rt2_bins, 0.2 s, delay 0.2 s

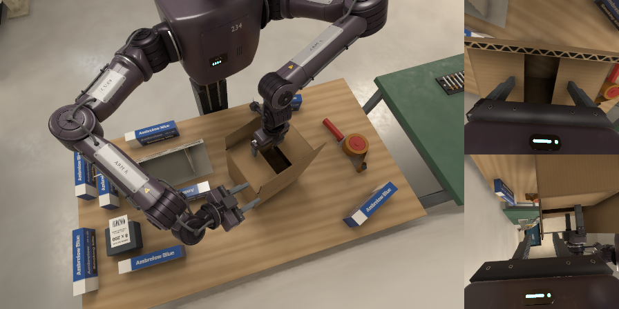R 556 -155 395, -7 90 -42, -100 -8 0, 44. L 417 5 308, 0 0 -100, -9 100 0, 110. Base. Camera 674 -261 1069, -35 16 -92, 48 88 -3

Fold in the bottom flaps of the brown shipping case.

0 127 142 121 128 128 128 152 128 128 128 128 128 128 1 128 128 128
